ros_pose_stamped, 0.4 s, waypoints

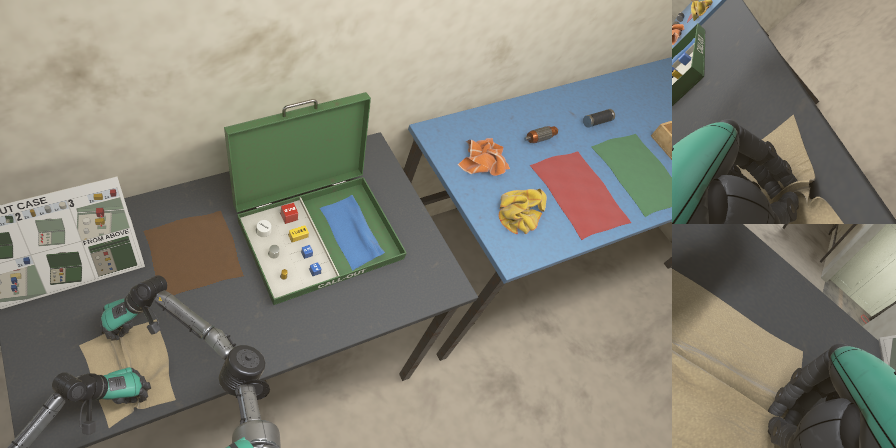R 630 -105 14, 2 6 -100, 18 98 7, 0, tips 16 44 122, 21 57 125, 4 54 125, -12 51 122, -28 53 110. L 440 -70 14, -1 -6 -100, 18 98 -7, 0, tips 16 -45 121, 21 -60 125, 4 -59 124, -13 -56 122, -28 -58 109. Base. Camera -136 -112 1637, 40 -37 -83, -53 -84 12
right_pose: {position: {x: 0.6300, y: -0.1051, z: 0.0144}, orientation: {x: 0.092, y: 0.995, z: 0.033, w: 0.007}}
right_gripper: {position: 0.0000}
right_thumb: {thumb_x: 0.0163, thumb_y: 0.0444, thumb_z: 0.1219}
right_index: {index_x: 0.0209, index_y: 0.0569, index_z: 0.1252}
right_middle: {middle_x: 0.0038, middle_y: 0.0539, middle_z: 0.1246}
right_ring: {ring_x: -0.0123, ring_y: 0.0510, ring_z: 0.1219}
right_little: {little_x: -0.0278, little_y: 0.0533, little_z: 0.1096}
left_pose: {position: {x: 0.4398, y: -0.0700, z: 0.0143}, orientation: {x: -0.089, y: -0.995, z: 0.033, w: 0.003}}
left_gripper: {position: 0.0000}
left_thumb: {thumb_x: 0.0160, thumb_y: -0.0450, thumb_z: 0.1206}
left_index: {index_x: 0.0209, index_y: -0.0604, index_z: 0.1253}
left_middle: {middle_x: 0.0038, middle_y: -0.0590, middle_z: 0.1241}
left_ring: {ring_x: -0.0128, ring_y: -0.0557, ring_z: 0.1220}
left_little: {little_x: -0.0277, little_y: -0.0580, little_z: 0.1090}
base: {forward: 0.0000, left: 0.0000, turn_left: 0.000}

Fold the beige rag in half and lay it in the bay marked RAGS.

right_pose: {position: {x: 0.6310, y: -0.1054, z: 0.0240}, orientation: {x: 0.092, y: 0.995, z: 0.032, w: 0.006}}
right_thumb: {thumb_x: 0.0165, thumb_y: 0.0534, thumb_z: 0.1188}
right_index: {index_x: 0.0209, index_y: 0.0490, index_z: 0.1219}
right_middle: {middle_x: 0.0042, middle_y: 0.0518, middle_z: 0.1234}
right_ring: {ring_x: -0.0123, ring_y: 0.0517, ring_z: 0.1219}
right_little: {little_x: -0.0277, little_y: 0.0533, little_z: 0.1096}
left_pose: {position: {x: 0.4400, y: -0.0675, z: 0.0211}, orientation: {x: -0.089, y: -0.996, z: 0.029, w: 0.004}}
left_thumb: {thumb_x: 0.0169, thumb_y: -0.0496, thumb_z: 0.1188}
left_index: {index_x: 0.0205, index_y: -0.0512, index_z: 0.1222}
left_middle: {middle_x: 0.0039, middle_y: -0.0563, middle_z: 0.1232}
left_ring: {ring_x: -0.0128, ring_y: -0.0553, ring_z: 0.1219}
left_little: {little_x: -0.0277, little_y: -0.0571, little_z: 0.1090}
base: {forward: 0.0000, left: 0.0001, turn_left: 0.000}
